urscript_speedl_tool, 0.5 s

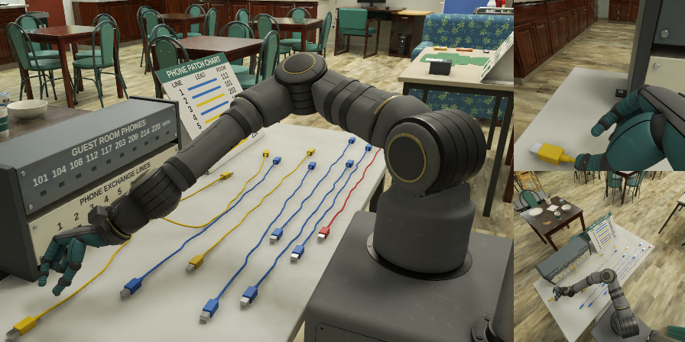R -322 441 589, -38 74 -55, -82 0 57, 14, tips 12 21 104, 13 58 106, 6 37 62. Base. Camera 1312, 0 39 92, 100 0 0

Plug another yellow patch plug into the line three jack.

speedl(in_tool([0.021, -0.003, 0.090, -0.06, -0.01, 0.05]), a=5)
rq_move(212)
set_thumb([0.000, 0.000, 0.000])
set_index([0.000, 0.000, 0.000])
set_middle([0.000, 0.000, 0.000])
set_base([0.000, 0.000, 0.000])
